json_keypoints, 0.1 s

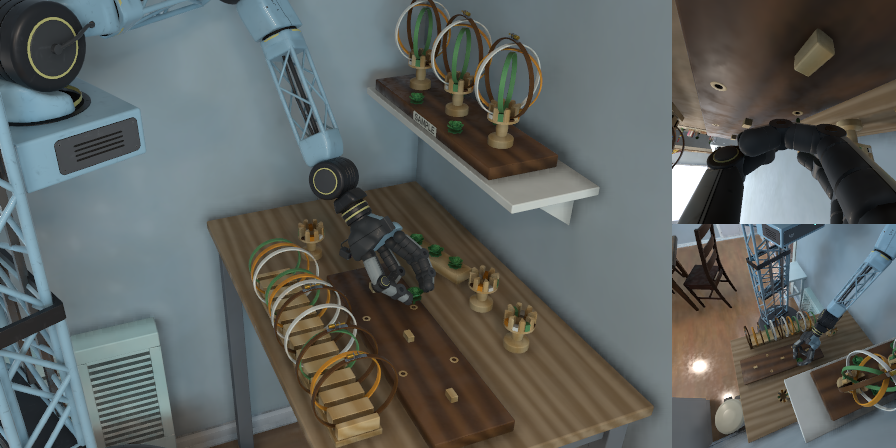R 573 -362 72, 3 -73 -68, 100 8 -4, 34, tips 0 -10 175, 30 -25 119, 0 47 179, -30 31 178. Base. Camera -366 -1114 949, 60 61 -51, 71 -70 0
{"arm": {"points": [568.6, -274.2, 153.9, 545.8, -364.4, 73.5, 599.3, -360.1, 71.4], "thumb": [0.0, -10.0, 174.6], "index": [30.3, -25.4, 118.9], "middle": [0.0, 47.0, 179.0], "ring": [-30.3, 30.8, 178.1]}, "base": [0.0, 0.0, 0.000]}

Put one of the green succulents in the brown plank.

{"arm": {"points": [567.9, -274.2, 148.0, 552.6, -363.8, 67.3, 591.4, -360.6, 65.8], "thumb": [0.0, -3.7, 171.7], "index": [30.3, -25.4, 119.3], "middle": [0.0, 37.7, 178.0], "ring": [-30.3, 30.9, 178.1]}, "base": [0.1, 0.0, 0.000]}
